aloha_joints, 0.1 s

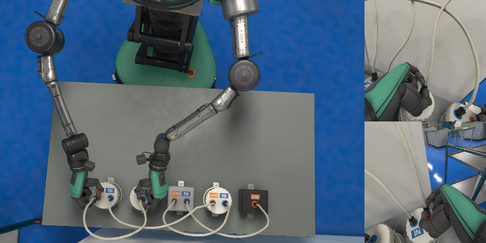R joints 81 21 -89 52 52 -28 96, 761 -74 143, 33 62 -71, 88 -47 0, 3, tips 17 34 106, 18 58 108, 7 45 62, -10 43 56, -22 42 51. L joints 81 23 -97 68 12 -43 150, 742 64 146, 60 -54 -59, -71 -70 -9, 2, tips 18 -34 106, 18 -58 108, 7 -46 62, -10 -44 56, -22 -42 51. Torso joints 282. Base. Camera 657 169 1474, -15 -1 -99, -19 98 2
[1.416, 0.410, -1.687, 1.183, 0.203, -0.751, 2.612, 0.02, 0.018, -0.034, 0.106, 0.018, -0.058, 0.108, 0.007, -0.046, 0.062, -0.010, -0.044, 0.056, -0.022, -0.042, 0.051, 1.419, 0.370, -1.558, 0.909, 0.911, -0.481, 1.667, 0.03, 0.017, 0.034, 0.106, 0.018, 0.058, 0.108, 0.007, 0.045, 0.062, -0.010, 0.043, 0.056, -0.022, 0.042, 0.051, 0.282, 0.000, 0.000, 0.000]

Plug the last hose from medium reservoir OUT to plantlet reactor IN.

[1.399, 0.413, -1.677, 1.185, 0.153, -0.743, 2.652, 0.00, 0.018, -0.044, 0.102, 0.020, -0.048, 0.102, 0.007, -0.045, 0.062, -0.010, -0.043, 0.055, -0.022, -0.042, 0.051, 1.421, 0.365, -1.557, 0.898, 0.938, -0.484, 1.645, 0.00, 0.018, 0.044, 0.101, 0.020, 0.048, 0.102, 0.007, 0.045, 0.062, -0.010, 0.043, 0.056, -0.021, 0.042, 0.051, 0.282, 0.000, 0.000, 0.000]
